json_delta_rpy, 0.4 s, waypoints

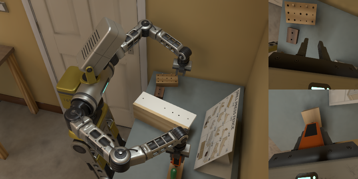R 523 -162 155, 0 1 -100, 100 0 0, 42. L 428 419 180, -11 20 -97, 99 10 -9, 31. Base. Camera 598 -909 1445, -24 65 -73, 96 29 -5

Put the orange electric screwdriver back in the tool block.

{"right": {"position": {"x": -0.2, "y": 0.0, "z": 1.1}, "grip": 0.29}, "left": {"position": {"x": -40.0, "y": 73.8, "z": -51.3}, "rotation": {"roll": 6.4, "pitch": -1.6, "yaw": 24.4}}}
